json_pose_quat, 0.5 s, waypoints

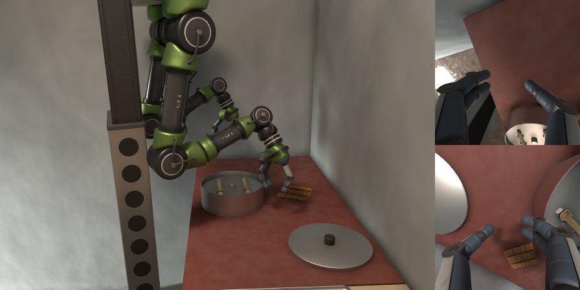R 352 -224 921, 0 2 -100, -56 83 2, 46, tips 0 -32 145, 12 31 146, -12 31 146. L 313 249 964, -14 11 -98, 81 -56 -18, 58, tips 0 38 145, 12 -37 147, -12 -37 147. Base. Camera -135 -1310 1448, 24 92 -30, 96 -26 -3
{"right": {"position": [0.352, -0.224, 0.921], "rotation": [0.000, -0.291, 0.957, 0.009], "gripper": 0.046, "thumb": [0.000, -0.032, 0.145], "index": [0.012, 0.031, 0.146], "middle": [-0.012, 0.031, 0.146]}, "left": {"position": [0.313, 0.249, 0.964], "rotation": [0.082, -0.883, -0.461, 0.036], "gripper": 0.058, "thumb": [0.000, 0.038, 0.145], "index": [0.012, -0.037, 0.147], "middle": [-0.012, -0.037, 0.147]}, "base": [0.000, 0.000, 0.000]}

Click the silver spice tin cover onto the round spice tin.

{"right": {"position": [0.424, -0.420, 0.914], "rotation": [-0.002, -0.111, 0.994, 0.000], "gripper": 0.045}, "left": {"gripper": 0.059, "thumb": [0.000, 0.039, 0.145]}}
